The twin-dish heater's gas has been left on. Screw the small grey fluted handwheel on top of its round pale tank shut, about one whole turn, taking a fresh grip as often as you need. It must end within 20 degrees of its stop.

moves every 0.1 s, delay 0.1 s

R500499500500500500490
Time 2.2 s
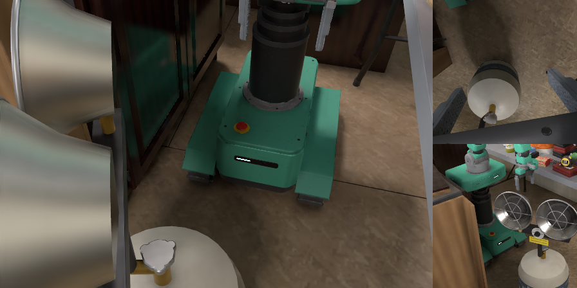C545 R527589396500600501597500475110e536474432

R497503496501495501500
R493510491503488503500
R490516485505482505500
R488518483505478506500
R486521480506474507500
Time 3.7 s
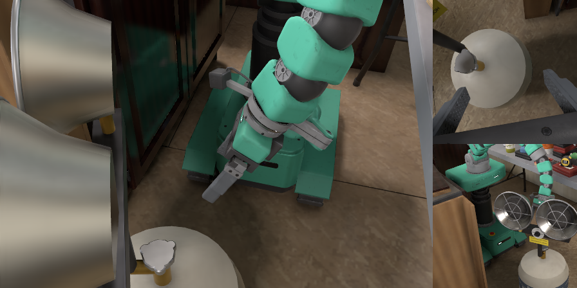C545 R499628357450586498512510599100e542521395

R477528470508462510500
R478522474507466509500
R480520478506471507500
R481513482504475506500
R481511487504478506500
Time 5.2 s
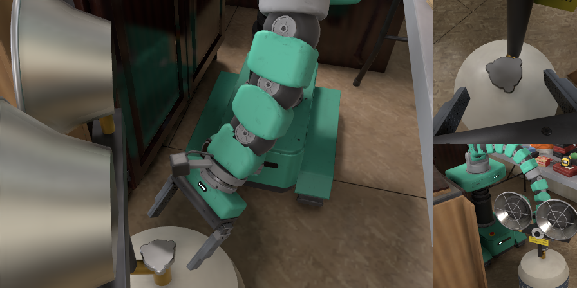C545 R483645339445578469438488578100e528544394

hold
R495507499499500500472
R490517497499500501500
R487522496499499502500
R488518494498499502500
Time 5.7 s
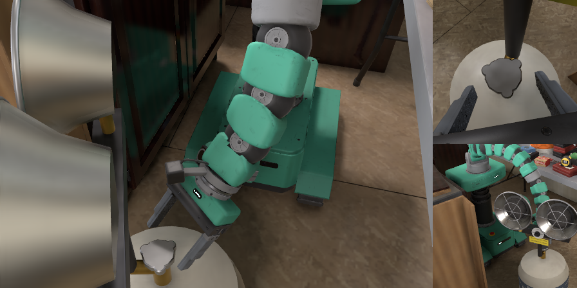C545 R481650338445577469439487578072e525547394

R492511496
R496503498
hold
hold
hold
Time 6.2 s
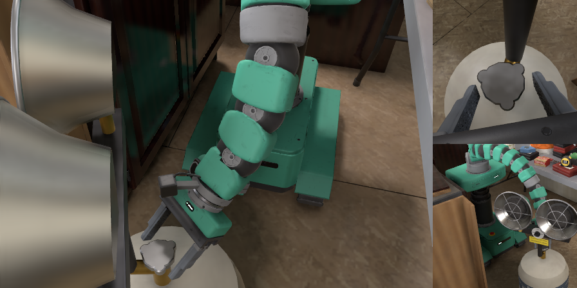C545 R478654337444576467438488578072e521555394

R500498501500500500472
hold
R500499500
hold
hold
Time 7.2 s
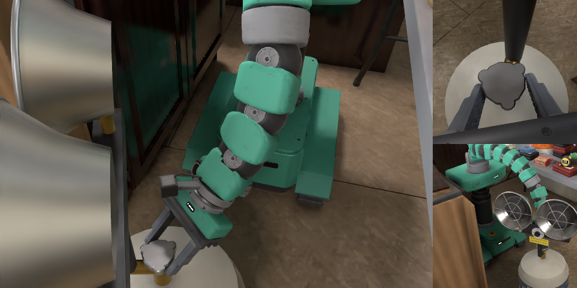C545 R478654337442576470442488581055e521555393

R499498500500519500500
R499498500500520500500
R499498500500520500500
R499498500500520500500
R499498500500519500500
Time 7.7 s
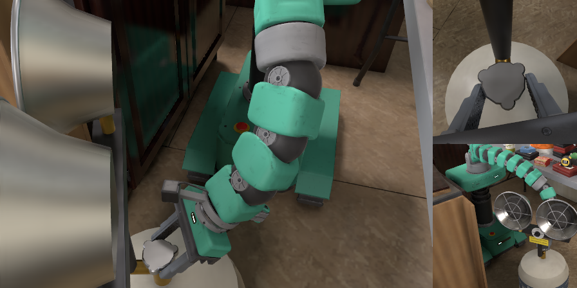C545 R478654337436576492474488596055e524561387

R499498500500515500500
R499498501500510501500
R499498501500505501500
hold
hold
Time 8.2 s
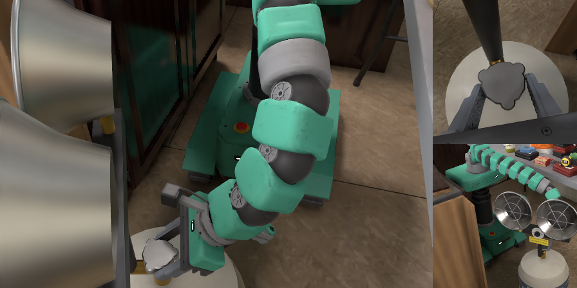C545 R478654337436576505494488599055e525570384

R499498501500500500515e501498498
R499498501500499500500e502495497
R499498500500493501500
R500499500500486501500
R500497500500482500500
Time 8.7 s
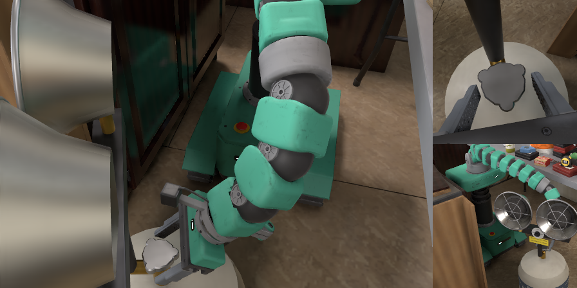C545 R478654337435576501487488598070e525568384

R500497501500480500500
R501498501500480499500
R500498501500480499500e497481508
R499499501501480499500
R500498501501480500500
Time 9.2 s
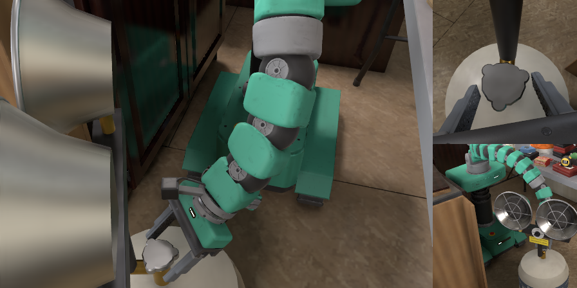C545 R478654337439576477452488587070e524557388

R500497500500481500500
R500498500500480500500
R499498499500480499500
R499499501500480499500
R500500501500480499500
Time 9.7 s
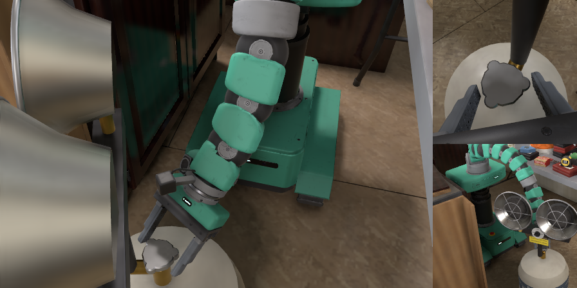C545 R478654337451576457425488565070e519553396

R500500500500479500500
R499499499500480500500
R500498500500483499474
R500498500500490499500
R500497499499497500500
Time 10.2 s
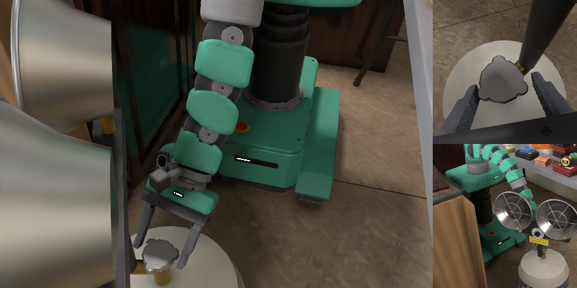C545 R478654337467576445408487537070e509554407

R501497497499507500500
R498496498499516500500
R498496498499520500500
R498496498499521500500
R498496498499521501500
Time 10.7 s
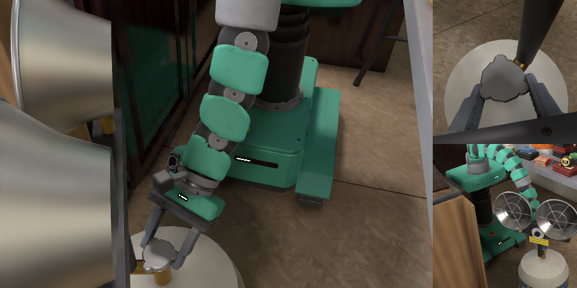C545 R478655337458577452417488554055e514553402

R498496498499521501500
R498495498499521501500
R498495498499521502500
R497495498499521502500
R497495498500520501500
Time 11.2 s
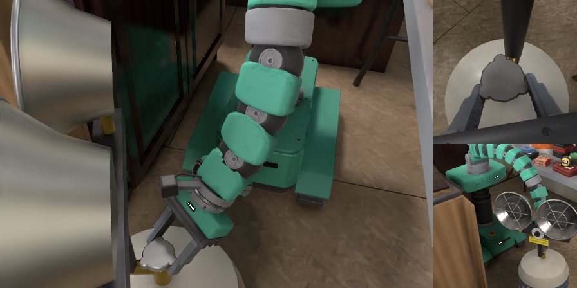C545 R479655337443577471443488581054e523553391

R497495498500520501500
R497495499500520501500
R496495499500520501500
R496495499500520501500
R496495499500520501500
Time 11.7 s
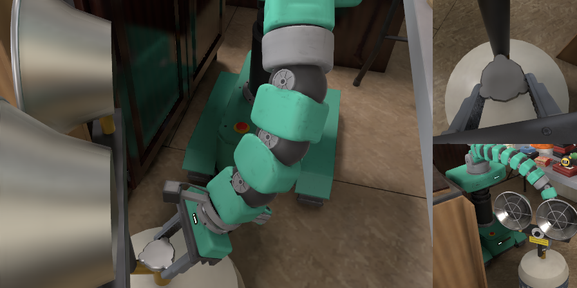C545 R479655337436577494476488596054e527559384

R496495500500518502516
R496495500501511502500
R498498501501503501500
R500499500500493501500
R500498501500484500500
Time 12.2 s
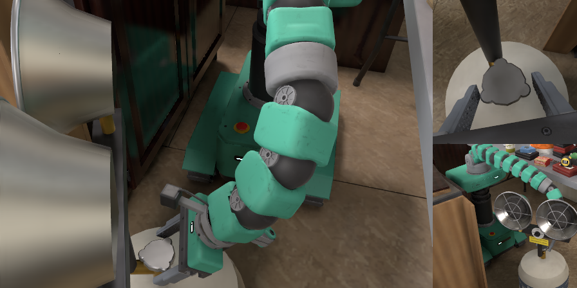C545 R478654337435576507496488599070e528569381

R500497500500480500500
R501499501500480500500
R501498500500480499500
R500498501500480499500
R499497500500480499500
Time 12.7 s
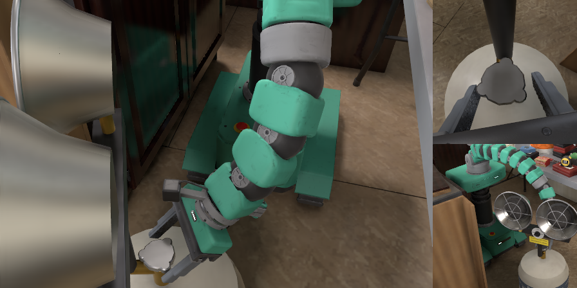C545 R478654337437576483461488591070e527558385

R499499501501480499500
R499499500501480500500
R500498500500480500500
R499498499500480499500
R498499501500480499500
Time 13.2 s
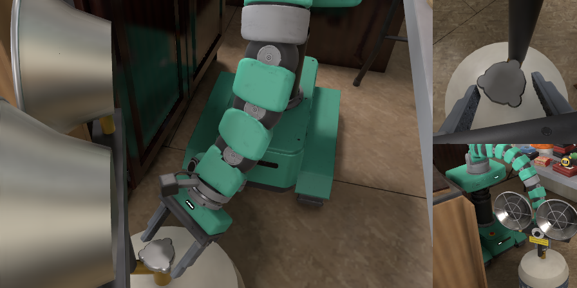C545 R478654337447576462431487571070e522553393

R499499500500480499500
R499498499500480500500
R500498498499479500500
R500498499499480499474
R500498500499488499500
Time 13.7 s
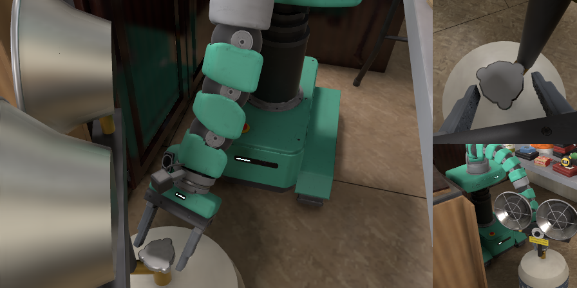C545 R478654337464576446410487542070e512553403

R500497498499497499500
R499496497499507499500
R498496498499516500500
R498496497499520500500
R498496497499521500500
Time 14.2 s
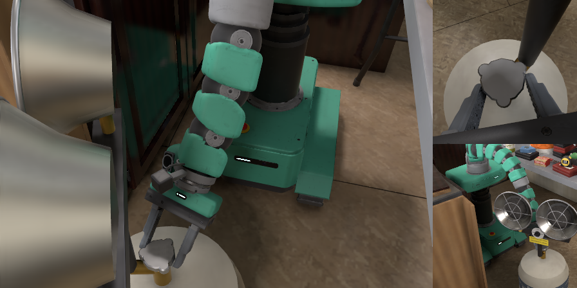C545 R478655337461577449413488548054e512553403

R498495497499521501500
R498495497499522501500
R498495497499521501500
R497495497499521502500
R497495497499521502500
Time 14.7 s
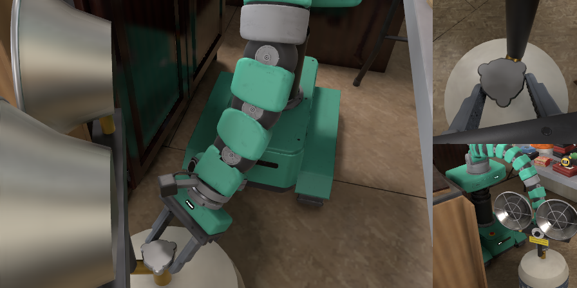C545 R479655337446577467437488577054e522552392

R497495498499521502500
R497495498500520501500
R496495498500520501500
R496495498500520501500
R496495498500520501500
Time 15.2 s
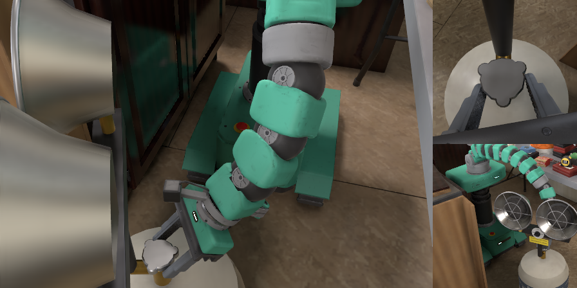C545 R479655337437577489470488595054e528557385

R496495499500520501500
R496495499500518501500
R496495500500511501500e497520497
Re495509501
hold
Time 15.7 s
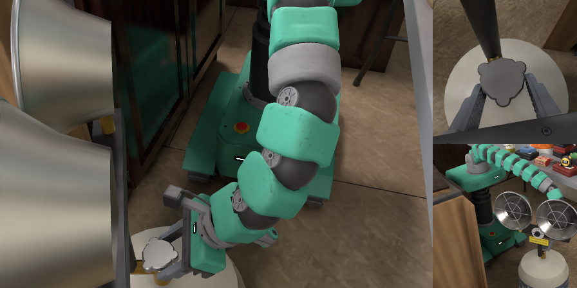C545 R479655337436577507497488599054e529568381

hold
R495495500500501501516
R495495500500500501500
R497496500500496501500
R500498501500490501500
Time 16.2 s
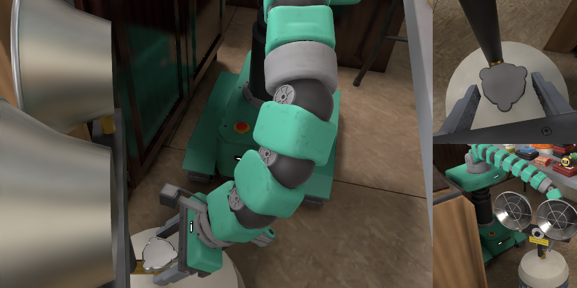C545 R478654337436576507496488599070e528568381

R500497500500484500500
R500498501501481500500
R500499502501480500500
R500498501500480500500
R500498501500480499500
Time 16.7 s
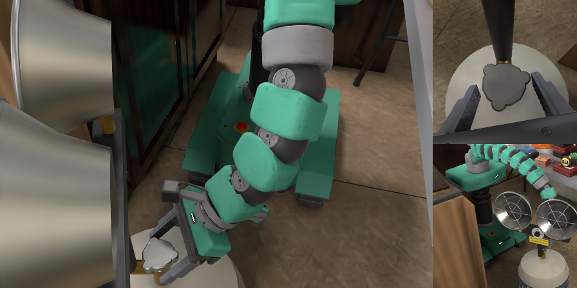C545 R478654337436575487466487593070e528559384

R500497500500481499500
R500498501500481499500
R500499501501480499500
R498498500500480500500
R499498499500480500500
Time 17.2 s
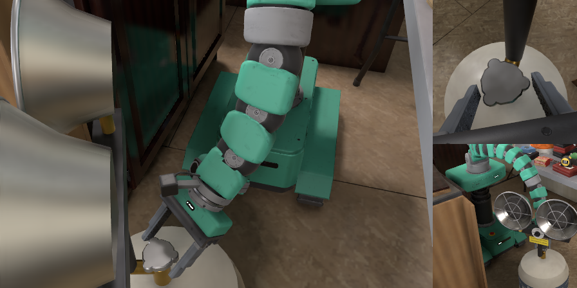C545 R478654337445576465435487575070e523553391

R499499500500479499500
R499498500500479499500
R499499500500480499500
R500499499500480500500
R500498499500484499500
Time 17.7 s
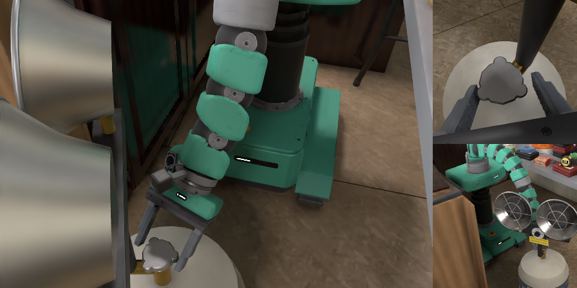C545 R477654337461576448413487547070e513552401

R500498499499489499474
hold
R501498499499500499500
R498496499499509500500
R498496499499516500500
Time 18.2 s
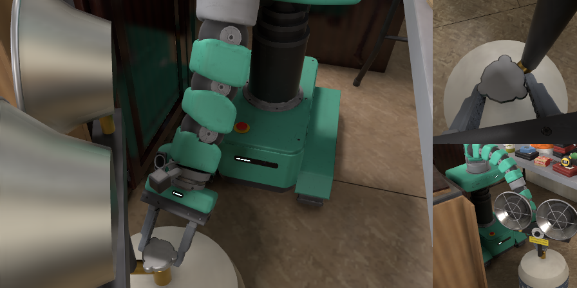C545 R478654337468577444408487536053e507553407

R498496498499520500500
R498496498499521500500
R498496498499522501500
R498495498499522501500
R498495498499521501500
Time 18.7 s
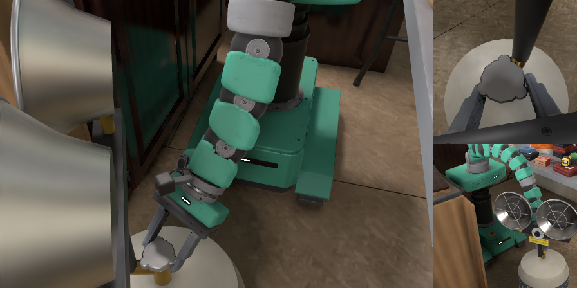C545 R478655337451577459426488566053e518551396

R498495498499521502500
R498495498499521502500
R498495498500520502500
R498495499500520501500
R497495499500520501500
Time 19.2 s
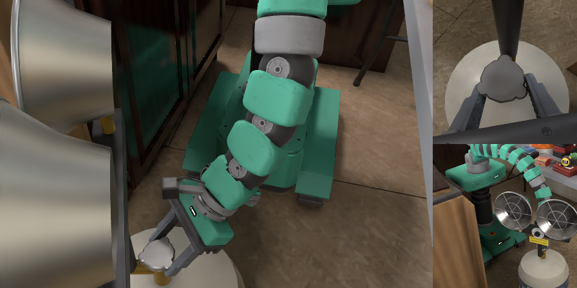C545 R479655337439577479455489589053e526554387

R497495499500520501500
R497495499501520501500
R497495499501520501500
R497495500501519501517
R497495500501512501500
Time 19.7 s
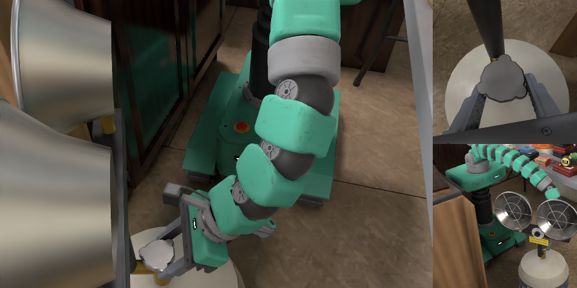C545 R479655337436577503491489599053e530563381

hold
R500499500500495501500
R500498500500488501500
R500497500500484500500
R500498500500481500500
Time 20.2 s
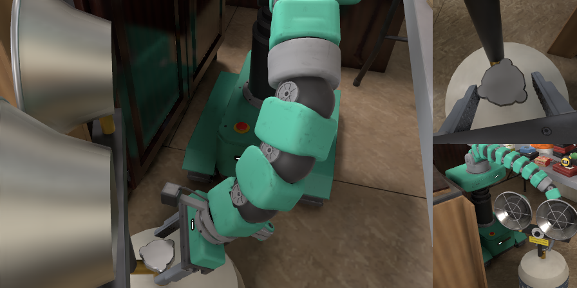C545 R478654336435576500487488598070e530565381

R500498501500480500500
R500498501501480499500
R500499501501480499500
R499498501500480499500
R500498501500480499500
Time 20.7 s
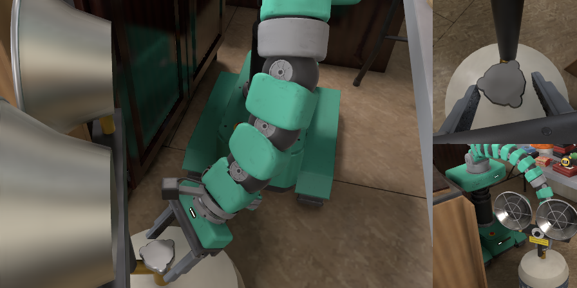C545 R478654337439576477452488587070e527555386

R499499501501480499500
R499497499500480500500
R498498500500480500500
R499499500500480499500
R499499499500480499500
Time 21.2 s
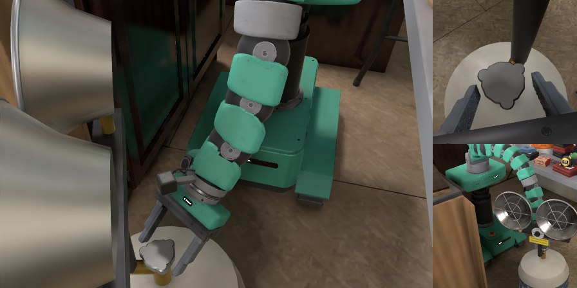C545 R478654337451576457424487564070e520551394

R499499499500480499500
R499498499500480500500
R500498499499484499500
R500497499499489499474
hold
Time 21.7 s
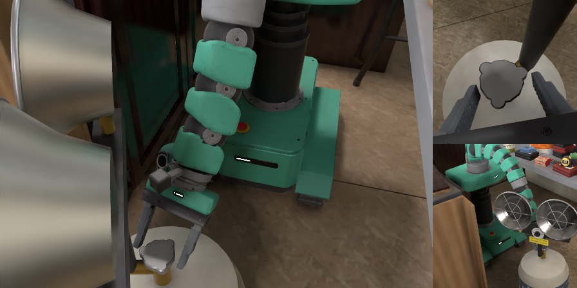C545 R478654337467577445408487537070e509552405

hold
hold
hold
hold
R498497498499509500500
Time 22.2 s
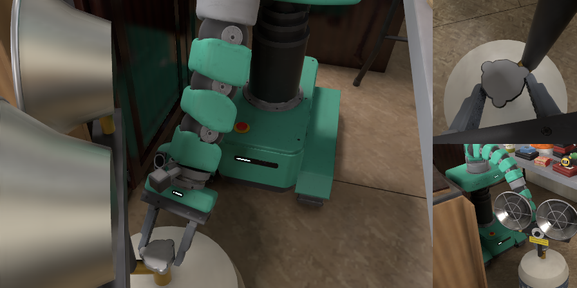C545 R478654337469577444407487534054e507553407

R498496497499517500500
R498496497498521500500
R498496497498521501500
R498496497499521501500
R498496497499521501500
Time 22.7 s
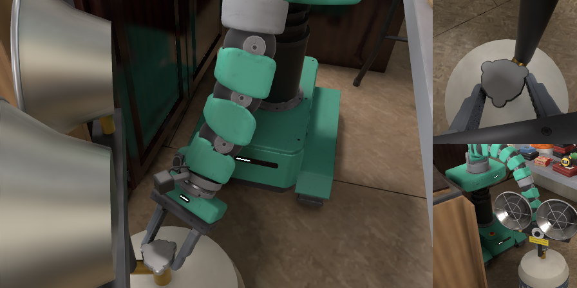C545 R478654337455577455421488560054e516551397

R498496497499521502500
R498496497500522502500
R498496498500521502500
R498496498500520502500
R497496498501520502500
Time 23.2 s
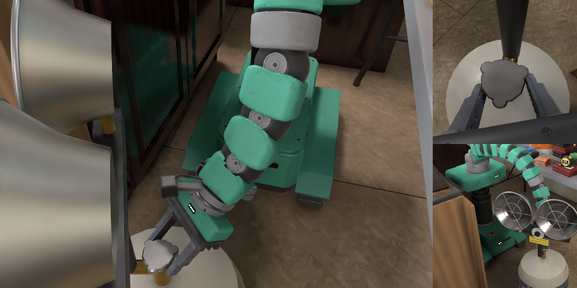C545 R478655337441577474449489585053e525553388

R497496499501520501500
R497496499501520501500
R497496499501520501500
R497496500501520501500
R497496500502518501517
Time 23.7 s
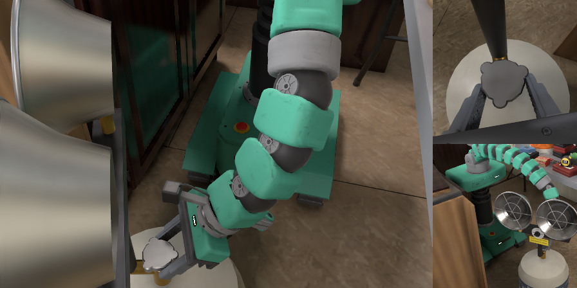C545 R479655337436577498484489598053e530560382

R497496500502512501500
R497496501501503501500
R498498501501495501500
R500498500501489501500
R500499501501484500500
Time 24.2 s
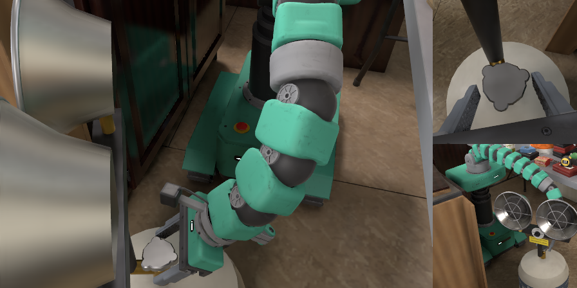C545 R478654337435576504493488599070e531566380

R500498500500481500500
R500497500500480500500
R501498500500480499500
R501499501501480499500
R500497501501480499500
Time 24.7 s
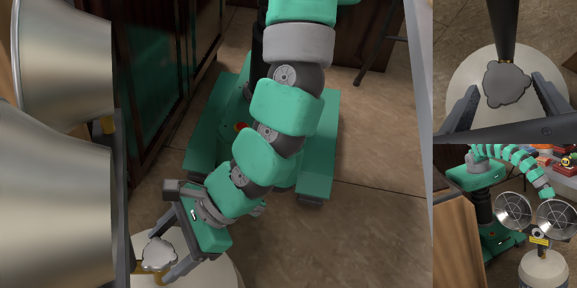C545 R478654337437576482459488591070e529557384

R499498500500480500500
R499499500500480499500
R499498499500480499500
R499498500500480500500
R499498499500480499500
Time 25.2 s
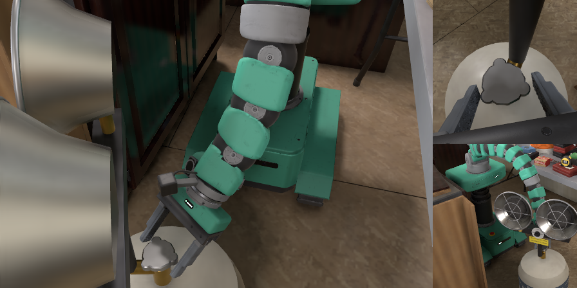C545 R478654337448576461429487570070e522551391

R499498500500480499500
R499499500500479499500
R499499500500480500500
R500498499499484499500
R501497497499489499474
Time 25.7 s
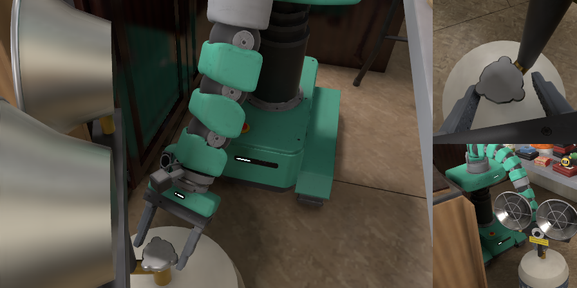C545 R478654337464577446410486541070e512552402

hold
R501498498499499499500
R499497499499506500500
R499497499499511500500
R499497499499516500500
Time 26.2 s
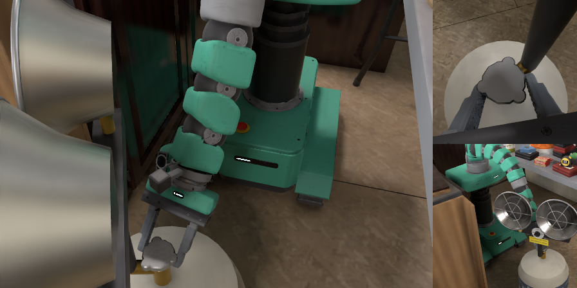C545 R478654337466577445409487539054e509552404

R499497498499519500500
R499497498499521500500
R499496498499521501500
R499496498499520502500
R499496498499520502500
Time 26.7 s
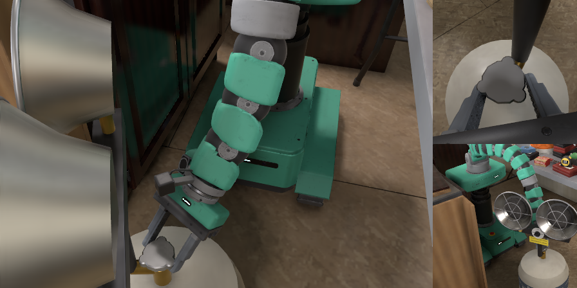C545 R478654337450577460428489568054e519550393

R499496499499520502500
R499496499500520502500
R499497499501520502500
R499497499501520501500
R499497500501520501500
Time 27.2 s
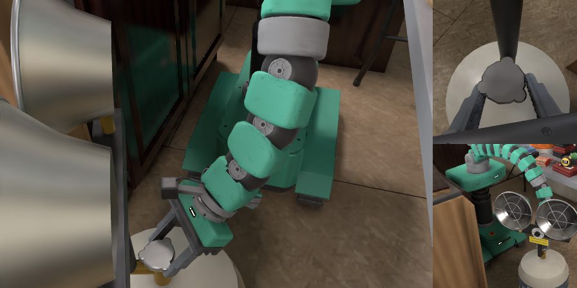C545 R478654337439577481458489590054e527554386

R498497500501520501500
R498497500501519501500
R498497500501518501500
R498497500501514501500
R498497501501510501500
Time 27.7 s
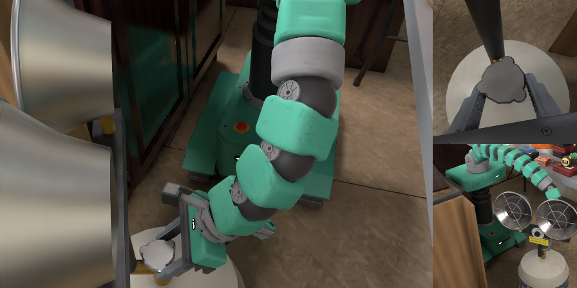C545 R478654337436577503492489599054e532563381

hold
R498497501501502501500
hold
hold
R499497501501501501516
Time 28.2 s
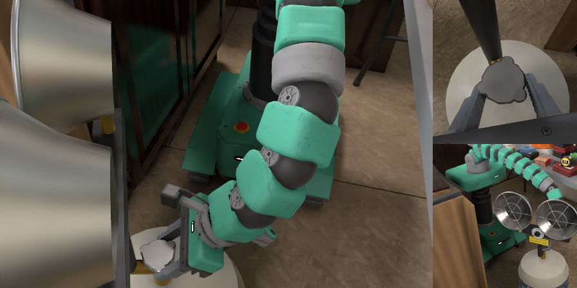C545 R478654337436577507497489599054e532567380

hold
hold
hold
R503495500
R507489499
